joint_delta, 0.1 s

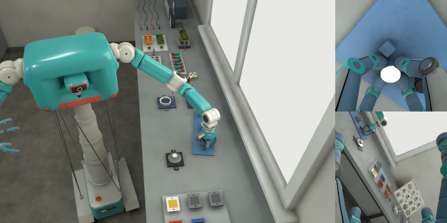R joints 11 42 17 109 126 -84 17, 377 -285 352, 11 99 -7, 94 -8 33, 126, tips 0 -73 123, 72 0 123, 0 72 123, -72 0 123. L joints 24 53 -11 58 -125 85 -127, 436 602 21, 1 0 -100, -41 -91 0, 20, tips 0 16 123, 17 0 124, 0 -18 123, -17 0 123. Torso joints 565. Base. Camera 1338 43 1240, -69 25 -68, 34 94 0

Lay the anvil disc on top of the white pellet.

L501500500499500500500485t500491495i486500493m500514493r513500494 B500500500
